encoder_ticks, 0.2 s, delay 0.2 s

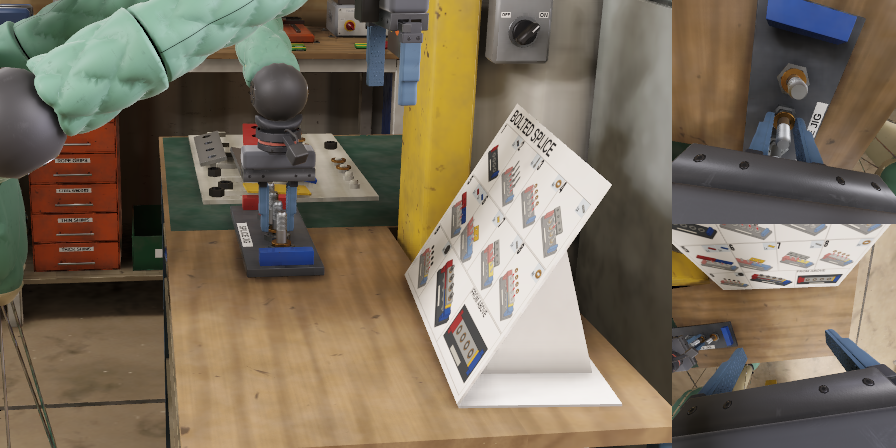R joints 162 73 -134 87 -73 116 -169, 605 -713 331, 0 0 -100, 0 -100 0, 110. L joints 124 -8 -109 95 -56 67 -6, 555 -344 45, 0 1 -100, -99 12 0, 28. Torso joints 478. Camera 164 -1978 581, 27 91 -30, 96 -28 3
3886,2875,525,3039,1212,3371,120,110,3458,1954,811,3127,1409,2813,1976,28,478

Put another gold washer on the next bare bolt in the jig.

3885,2876,525,3040,1211,3370,121,110,3454,1952,806,3129,1403,2805,1979,0,479
